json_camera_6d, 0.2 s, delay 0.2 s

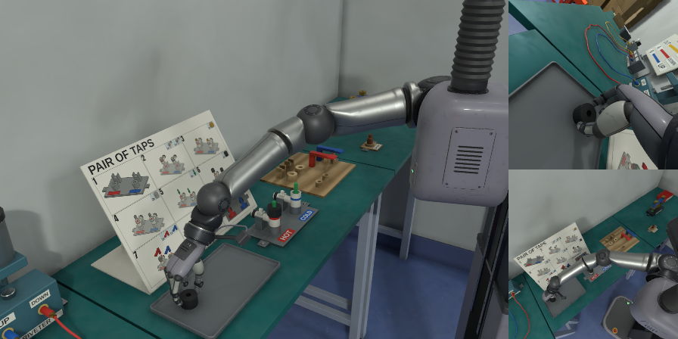R -134 255 893, 2 90 43, -69 33 -65, 19, tips 12 17 105, 12 60 105, 6 37 57, -8 34 51. Base. Camera 639, -3 -90 -43
{"arm": {"position": [-0.134, 0.255, 0.893], "rotation": [0.726, 0.282, -0.627, -0.687, 0.331, -0.647], "gripper": 0.019, "thumb": [0.012, 0.017, 0.105], "index": [0.012, 0.060, 0.105], "middle": [0.006, 0.037, 0.057], "ring": [-0.008, 0.034, 0.051]}, "base": [0.000, 0.000, 0.000]}

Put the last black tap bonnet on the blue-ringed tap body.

{"arm": {"position": [-0.131, 0.230, 0.887], "rotation": [0.726, 0.282, -0.626, -0.687, 0.331, -0.647], "gripper": 0.004, "thumb": [0.013, 0.025, 0.103], "index": [0.013, 0.052, 0.103], "middle": [0.006, 0.037, 0.054], "ring": [-0.008, 0.034, 0.049]}, "base": [0.000, 0.000, 0.000]}
